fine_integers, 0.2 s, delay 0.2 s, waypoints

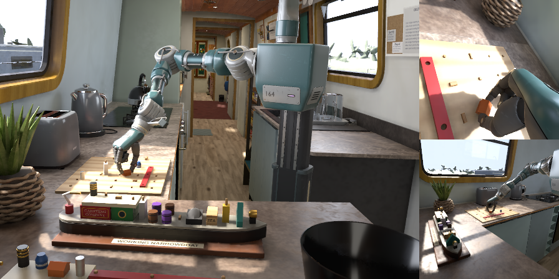R 418 -391 30, 4 0 -100, 98 -20 4, 11, tips 15 29 124, 15 66 125, 7 43 69, -10 40 61, -21 40 55. Base. Camera 1281 546 419, -80 -56 -21, -57 82 4
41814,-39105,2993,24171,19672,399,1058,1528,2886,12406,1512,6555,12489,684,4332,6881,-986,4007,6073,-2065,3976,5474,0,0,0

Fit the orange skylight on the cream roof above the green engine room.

43693,-36561,4993,24226,19709,357,0,1593,3517,12253,1647,5844,12327,687,4337,6435,-980,4120,5743,-2082,4012,5242,18,6,8
